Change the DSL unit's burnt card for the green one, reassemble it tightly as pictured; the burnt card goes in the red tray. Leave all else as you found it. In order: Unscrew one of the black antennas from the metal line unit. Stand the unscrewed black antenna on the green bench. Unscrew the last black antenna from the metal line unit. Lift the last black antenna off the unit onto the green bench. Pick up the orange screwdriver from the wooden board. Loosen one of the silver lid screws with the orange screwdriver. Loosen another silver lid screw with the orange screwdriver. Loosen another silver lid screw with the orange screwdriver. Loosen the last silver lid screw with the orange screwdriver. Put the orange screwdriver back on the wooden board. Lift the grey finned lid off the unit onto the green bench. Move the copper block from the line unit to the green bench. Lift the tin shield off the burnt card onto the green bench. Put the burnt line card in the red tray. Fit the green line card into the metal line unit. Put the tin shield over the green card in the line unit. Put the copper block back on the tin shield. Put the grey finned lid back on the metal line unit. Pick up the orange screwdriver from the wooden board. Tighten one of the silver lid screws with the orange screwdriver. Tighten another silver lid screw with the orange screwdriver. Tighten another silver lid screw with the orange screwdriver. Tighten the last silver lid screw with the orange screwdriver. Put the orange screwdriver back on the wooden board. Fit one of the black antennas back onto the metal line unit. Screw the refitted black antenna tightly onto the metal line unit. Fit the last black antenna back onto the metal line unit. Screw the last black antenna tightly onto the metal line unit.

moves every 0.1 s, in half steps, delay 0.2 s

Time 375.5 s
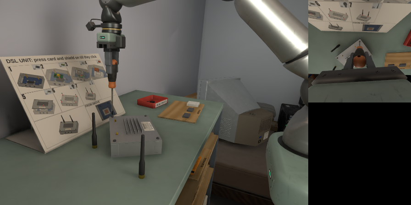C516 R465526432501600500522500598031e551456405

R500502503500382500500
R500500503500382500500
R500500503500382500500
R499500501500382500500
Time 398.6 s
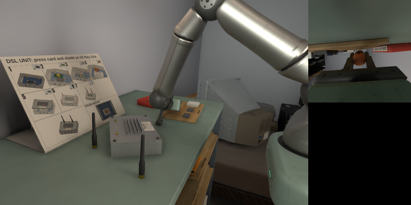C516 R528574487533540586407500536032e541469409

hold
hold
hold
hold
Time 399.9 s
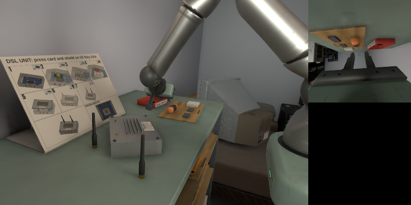C516 R515559470529557577406500535031e551455402

R419486398461500514500
R418484396461500514500
R418482396463500515500
R419484395463500515500
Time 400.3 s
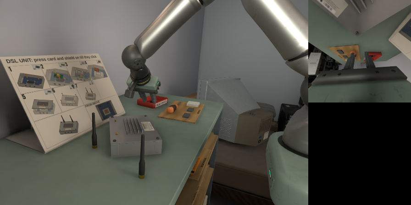C516 R497555447522579557407500536031e554452401

R419484395464500514500
R419484395463500513500
R419482395461500514500
R423482402464502514500
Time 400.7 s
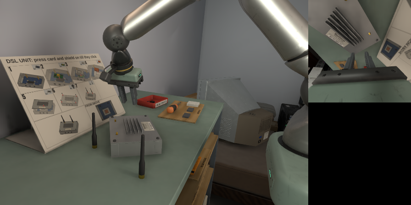C516 R482551426514592536407500535031e552453401

R429484408467502514500
R445494428474500510500
R464504455484500506500
R481508477
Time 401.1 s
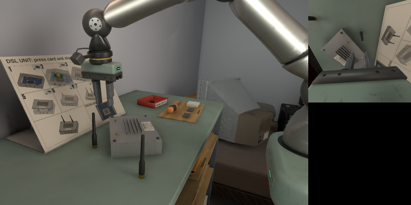C516 R465547403504599510407500536031e547459402

R493508493
hold
hold
hold
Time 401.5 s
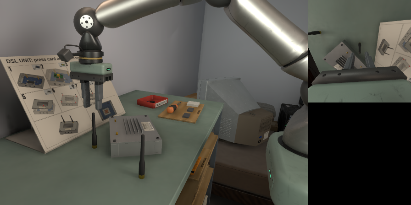C516 R458547394500600500407500536031e544462401

R500528500
R500556500499500501500
R500576500
R501582501
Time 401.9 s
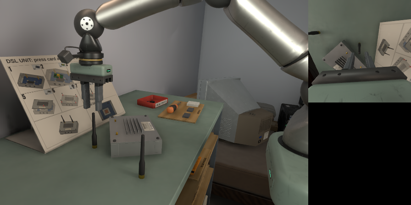C516 R458550395500600500407500536031e543462402

R501574499
R501556499
R500534500
R499516501
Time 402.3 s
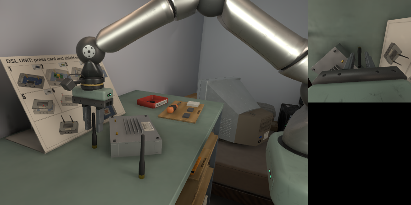C516 R458567395500600500407500536031e539468403

hold
hold
R501500501500500500469
hold
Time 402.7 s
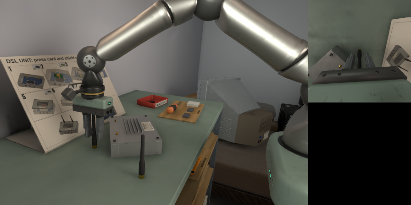C516 R458571395500600500407500536031e538470403

hold
hold
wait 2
R500496500
R500488500
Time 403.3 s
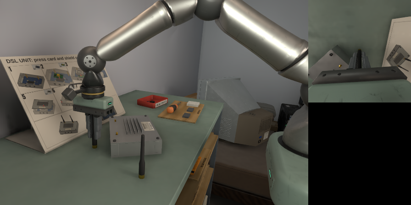C516 R458571395500600500407500536014e538470403

R501468501500490500500e510490507
R504448507500476500500e518484513
R512440527500448500500e527480527
R521444552500420500500
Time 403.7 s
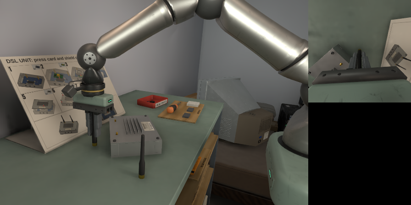C516 R458568395500600500406500533014e539469404

R528456569500404500500
R532466576500398500500
R531472575501396499500
R528476569501402499500
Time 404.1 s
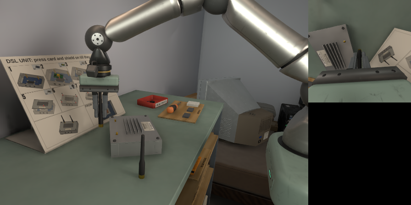C516 R463556405499600500402499479014e547464413

R523496552499426499500
R516514535499452499500
R506518519500476500500
R503510506
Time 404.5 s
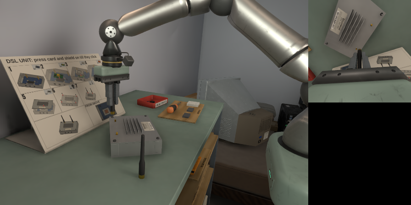C516 R469552420500600500439500421014e554464424

hold
hold
hold
R500512500
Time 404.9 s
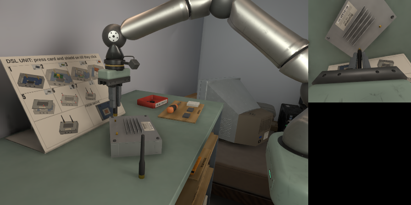C516 R470554422500600500447500415014e555466426

R499524501500504500500
R497522500500522500500
R499514499500546500500
R501510499500576500500
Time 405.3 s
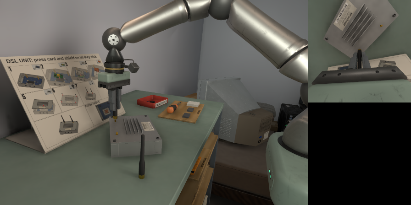C516 R469558422500600500444500417014e554467426

R500508500500598500500
R500504500501608501500
R500504500500610500500
R500504500500610500500
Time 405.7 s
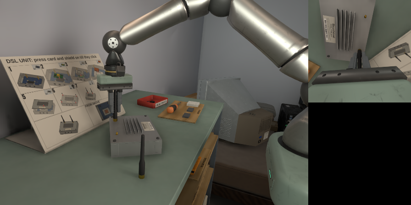C516 R470559422500600500406500465014e553465422

R500504500501610499500
R499504499501610499500e490492474
R499504499500610500500
R499504499500610500500
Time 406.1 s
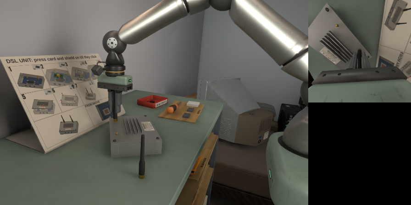C516 R470559422500600500407500537014e551461415

R499504499500610500500
R499504499500610500500
R499504499500610500500
R499504499500610500500
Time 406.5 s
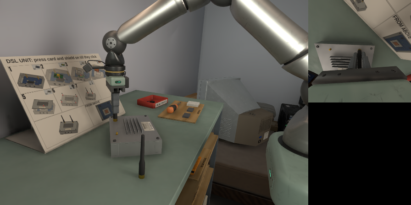C516 R470559422500600500466500594014e549460409

R499504499500610500500
R499504499500610500500
R499504499500610500500
R499504499500612500500
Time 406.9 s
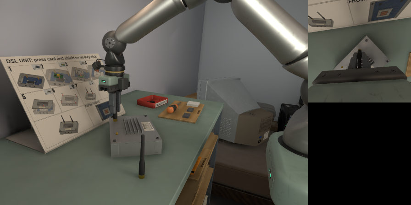C516 R470559422500600500556500583014e547459402

R499504499501612501500
R499504499501610501500
R497504500500610500500
R497504500500610500500
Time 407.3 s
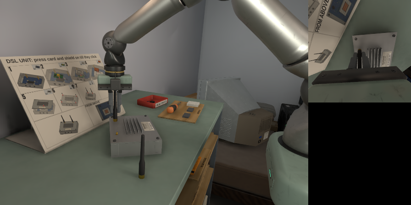C516 R470559422500600500599500512014e545458395

R500504500500610500500
R500504500500610500500
R500504500500610500500
R500504500500610500500
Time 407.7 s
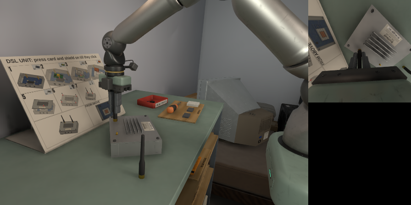C516 R470559422500600500575500434014e542459388

R500504500500602500500
R500504500500564500500
hold
hold
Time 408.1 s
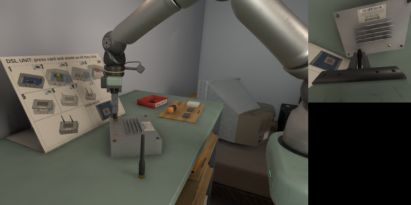C516 R469559422500600500514500401014e540461382

hold
R500502500500500500511
R500502500500492500500
R500500500500448500500
R500500500500404500500
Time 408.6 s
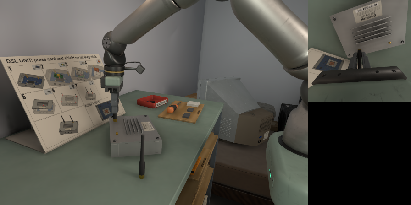C516 R469559422500600500504500400014e540461381

R500500500500386500500
R500500500500382500500
R500500500500384500500
R500500500500384500500
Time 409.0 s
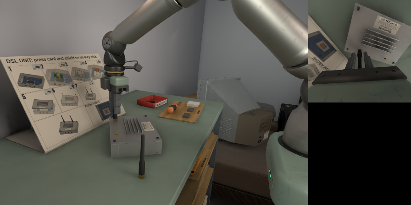C516 R469560422500600500568500427025e541460385

R499500499500382500500
R500500500500382500500
R500500500500384500500
R500500500500384500500
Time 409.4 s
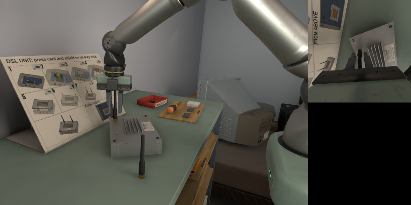C516 R469560422500600500600500508025e544459392

R500500500499384499500e513502540
R500500500499382499500
R500500500500382500500
R500500500500384500500
